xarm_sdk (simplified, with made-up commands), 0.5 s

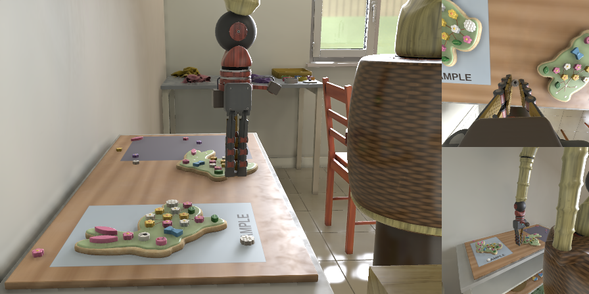R 413 205 67, 0 1 -100, 46 -89 -1, 16. Base. Camera 118 1092 353, 33 -91 -25, -94 -34 -1
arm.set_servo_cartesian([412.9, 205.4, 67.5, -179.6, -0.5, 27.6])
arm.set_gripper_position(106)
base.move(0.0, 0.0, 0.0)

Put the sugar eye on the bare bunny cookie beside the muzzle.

arm.set_servo_cartesian([484.1, 137.7, 72.4, -180.3, -0.3, 69.1])
arm.set_gripper_position(83)
